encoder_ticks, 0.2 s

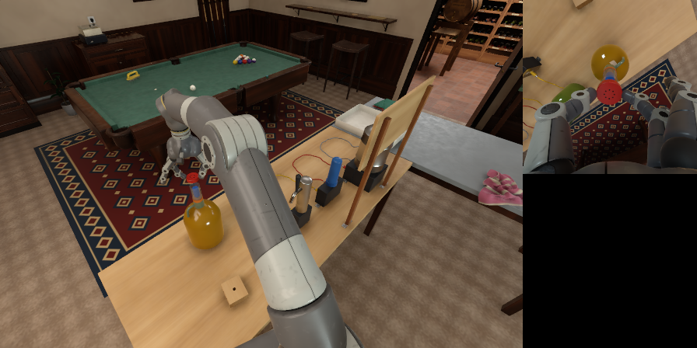R joints -4 49 8 60 -31 85 -83, 754 101 401, 0 0 -100, 34 94 0, 43, tips 0 -35 176, 30 100 174, 0 31 178, -30 105 172. Torso joints 951. Base. Camera 16 124 1027, 68 -29 -67, -39 -92 0
2001,2603,2141,2728,1692,3020,1103,43,0,-35,176,30,100,174,0,31,178,-30,105,172,951,0,0,2048

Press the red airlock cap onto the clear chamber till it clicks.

2002,2614,2143,2744,1702,2985,1119,28,0,-31,175,30,99,174,0,24,176,-30,106,172,951,0,0,2048
